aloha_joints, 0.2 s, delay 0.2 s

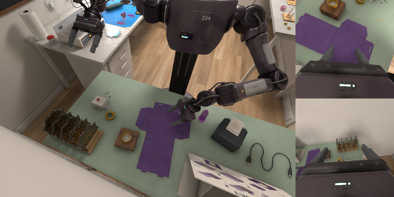R joints 81 132 -55 139 -48 2 -59, 402 -456 382, 86 -12 -50, -16 -99 -5, 110. L joints 49 36 -59 105 -61 -18 -114, 473 -25 80, 19 -60 -77, -94 -33 3, 70. Torso joints 708. Base. Camera 842 -53 757, -55 -15 -82, -25 97 -1
[0.847, 0.626, -1.037, 1.833, -1.067, -0.311, -1.990, 0.64, 1.421, 2.311, -0.956, 2.431, -0.833, 0.037, -1.023, 1.00, 0.708, 0.000, 0.000, 0.000]

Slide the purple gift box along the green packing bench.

[0.896, 0.519, -1.110, 1.760, -1.130, -0.418, -1.939, 0.64, 1.422, 2.312, -0.955, 2.433, -0.833, 0.038, -1.022, 1.00, 0.708, 0.000, 0.000, 0.000]
